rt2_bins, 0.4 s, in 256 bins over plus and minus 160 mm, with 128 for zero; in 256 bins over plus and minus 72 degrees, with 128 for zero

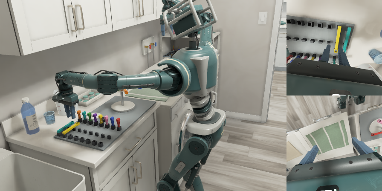R 346 -330 419, 0 0 -100, 0 100 0, 110. L 504 469 113, 0 -1 -100, 100 -3 0, 26. Base. Camera -471 1254 680, 51 -77 -37, -85 -53 -6

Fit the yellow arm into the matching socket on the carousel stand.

0 128 128 128 128 128 128 0 134 148 104 128 128 138 195 128 128 128
